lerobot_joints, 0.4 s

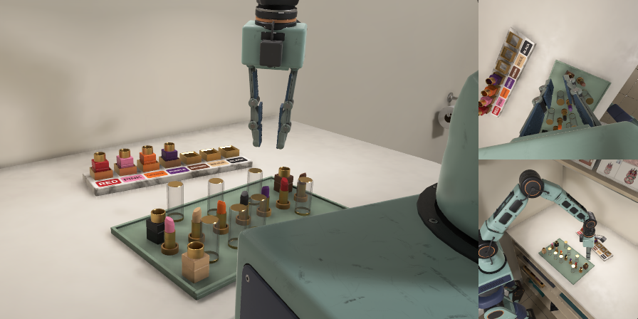R joints 3 40 -13 98 10 38 17, 560 -127 106, 8 -6 -99, -60 -80 0, 28. Torso joints 404. Camera -92 263 328, 84 -43 -34, -44 -90 4
{"j1.pos": 2.7, "j2.pos": 39.9, "j3.pos": -13.0, "j4.pos": 97.5, "j5.pos": 9.7, "j6.pos": 38.4, "j7.pos": 17.1, "grip.pos": 20, "t1.pos": 403.5}

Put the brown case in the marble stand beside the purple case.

{"j1.pos": 6.8, "j2.pos": 39.3, "j3.pos": -11.4, "j4.pos": 101.0, "j5.pos": 9.8, "j6.pos": 36.0, "j7.pos": 11.2, "grip.pos": 20, "t1.pos": 403.5}
